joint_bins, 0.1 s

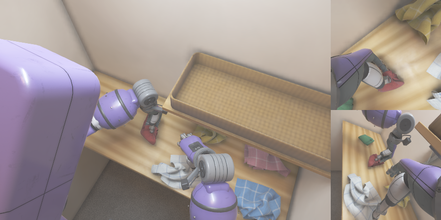R joints 23 20 -6 128 44 -97 -21, 379 -130 963, 0 0 -100, 65 76 0, 96, tips 15 -12 123, 21 106 124, 4 107 125, -13 107 122. L joints 55 11 -43 75 33 -98 38, 459 58 857, -58 -1 -82, -82 -2 58, 0, tips 17 -43 123, 21 -59 126, 3 -55 124, -12 -51 121. Torso joints 505. Base. Camera 132 -212 1748, 42 26 -87, 44 -90 -5

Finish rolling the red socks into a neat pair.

128 128 128 128 128 128 128 255 128 128 128 128 128 128 128 128 128 128 128 128 133 127 128 116 132 130 128 0 128 128 128 128 128 128 128 128 128 128 128 128 128 128 128 128
